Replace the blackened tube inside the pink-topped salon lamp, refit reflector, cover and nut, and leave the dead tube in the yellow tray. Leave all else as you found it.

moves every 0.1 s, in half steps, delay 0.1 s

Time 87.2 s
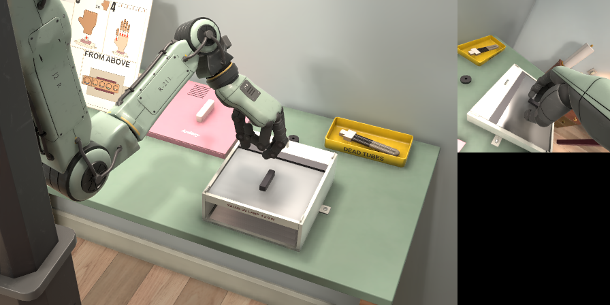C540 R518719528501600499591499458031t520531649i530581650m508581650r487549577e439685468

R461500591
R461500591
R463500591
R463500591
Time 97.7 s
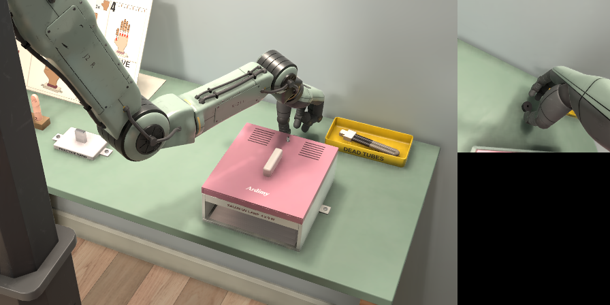C540 R543743568500600500563500578040t520527648i531585650m508586650r487549580e463677486

R500522500t500504500i500494500m500495500
R500516500500500500500t500503500i500494500m500495500
R500510500t500503500i500494500m500495500
R500506500t500503500i500494500m500495500
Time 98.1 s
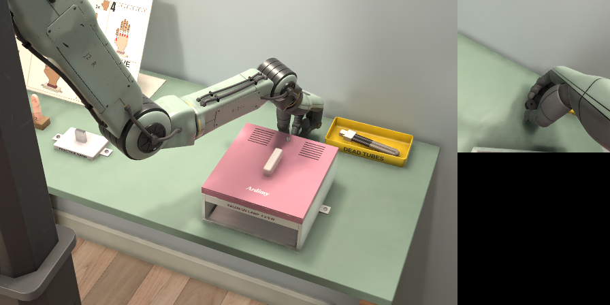C540 R543748568500600500563500578027t520531648i531577650m508578650r487549580e464677486

Rt500503500i500494500m500495500
Rt500504500i500494500m500495500
Rt500499500i500499499m500495500
Rt500504499i499497499m500499499r500500499
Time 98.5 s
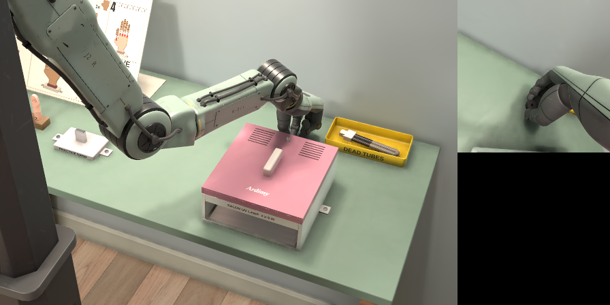C540 R543748568500600500563500578020t520533649i531571651m508574650r487549580e464677487

Rt501511498i499495498m499497498r500500497
Rt501515496i499493498m499496497r500500496
R500498500t501511497i499495498m500496498
R500488500500498500500t501512497i499493498m500495498r500500497
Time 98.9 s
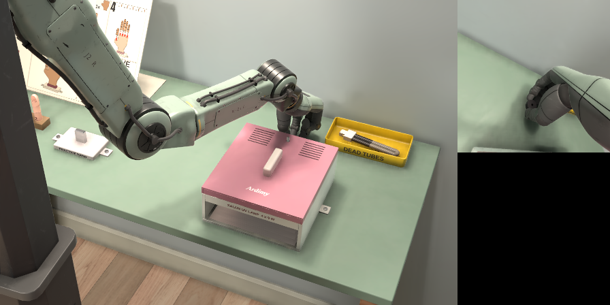C540 R543748568500600500563500578018t519534648i531571650m508573649r487549577e464677487

R500476500500492500500r500500497
R500462500500482500500r500500497
R500450500500474500500r500501497
R500440500500468500500t502512497m500494498r500501497
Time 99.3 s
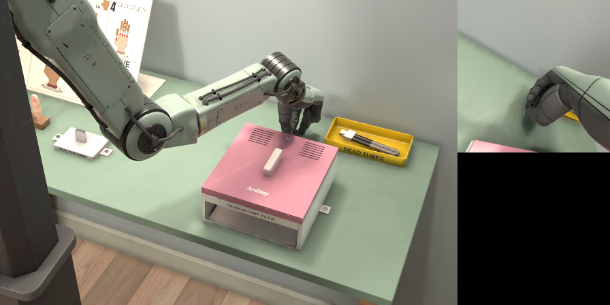C540 R543742568500600500555500584018t519534648i531571650m508573649r487549573e464677486

R500438500500464502500t502514497i498492498m500493498r500501497
R500438500500462502500t502515496i498491497r500501497
R500440500498462500500r500501497
R499446494498464500500m499493497
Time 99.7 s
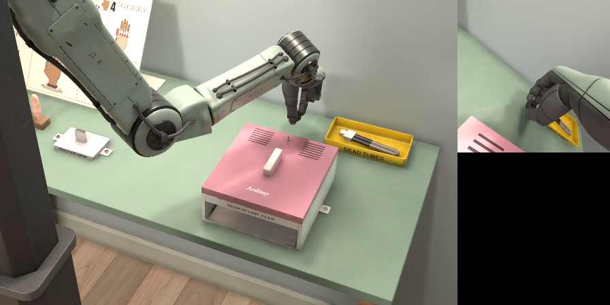C540 R543728568501600500530500595018t519534648i531570650m508573650r486550569e469675487

R497454486500464502500t502516496i498492497r500501498
R495464474500464502500
R493474465498462502500
R489488453498462502500
